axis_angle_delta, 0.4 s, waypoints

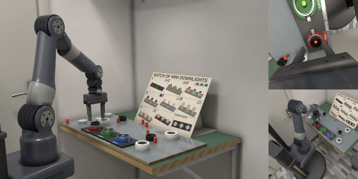R 424 36 77, 0 0 -100, -96 26 0, 62. Base. Camera -649 -1051 453, 78 61 -16, 61 -79 -3

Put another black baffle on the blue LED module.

position: 15.7 0.9 0.7; rotation: 0.05 -0.01 -1.00 4.8; gripper: 6.2
base: 0.0 0.0 0.0
